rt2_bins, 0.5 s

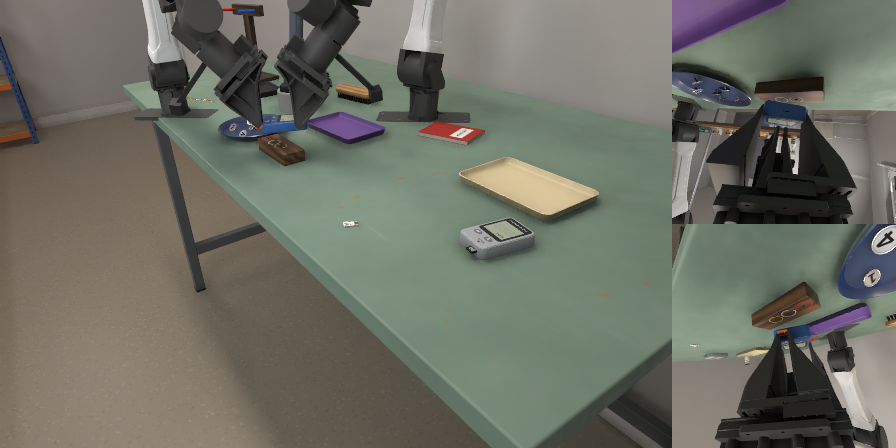R 311 16 68, -18 64 -75, -97 -26 1, 11. L 281 92 64, 17 -63 -76, 96 26 0, 49. Camera 1083 352 326, -84 -22 -50, -22 97 -5

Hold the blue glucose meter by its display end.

0 128 128 127 130 130 128 153 127 128 128 129 128 128 103
